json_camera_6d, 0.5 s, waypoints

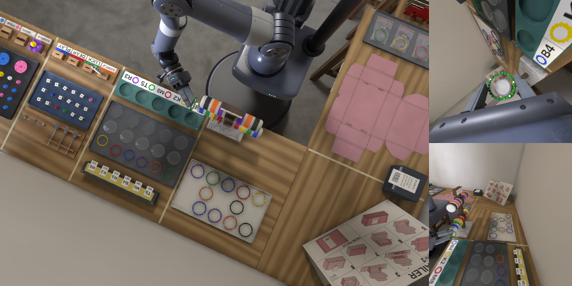R -94 -161 992, 45 87 22, 18 -33 93, 60. Base. Camera 1108, -1 -7 -100
{"arm": {"position": [-0.094, -0.161, 0.992], "rotation": [-0.874, 0.380, 0.303, 0.180, -0.326, 0.928], "gripper": 0.060}, "base": [0.000, 0.000, 0.000]}

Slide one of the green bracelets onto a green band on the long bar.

{"arm": {"position": [-0.064, -0.148, 0.989], "rotation": [-0.871, 0.381, 0.311, 0.188, -0.327, 0.926], "gripper": 0.058}, "base": [0.000, 0.000, 0.000]}
